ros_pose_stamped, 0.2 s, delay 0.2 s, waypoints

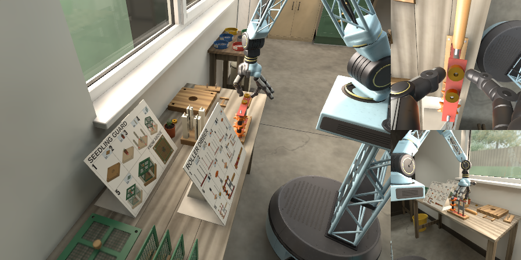R 550 2 190, 0 0 -100, -95 -30 0, 34, tips 0 -30 176, 30 123 158, 0 28 178, -30 122 159. Camera 125 1133 877, 44 -66 -61, -84 -54 -3
pose: {position: {x: 0.5500, y: 0.0019, z: 0.1902}, orientation: {x: -0.807, y: 0.590, z: 0.001, w: 0.001}}
gripper: {position: 0.0344}
thumb: {thumb_x: 0.0000, thumb_y: -0.0300, thumb_z: 0.1757}
index: {index_x: 0.0303, index_y: 0.1232, index_z: 0.1584}
middle: {middle_x: 0.0000, middle_y: 0.0277, middle_z: 0.1783}
ring: {ring_x: -0.0303, ring_y: 0.1224, ring_z: 0.1588}

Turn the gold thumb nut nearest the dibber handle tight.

pose: {position: {x: 0.5502, y: 0.0017, z: 0.1909}, orientation: {x: -0.977, y: 0.215, z: 0.000, w: 0.000}}
gripper: {position: 0.0352}
thumb: {thumb_x: 0.0000, thumb_y: -0.0301, thumb_z: 0.1757}
index: {index_x: 0.0303, index_y: 0.1243, index_z: 0.1571}
middle: {middle_x: 0.0000, middle_y: 0.0279, middle_z: 0.1782}
ring: {ring_x: -0.0303, ring_y: 0.1243, ring_z: 0.1572}
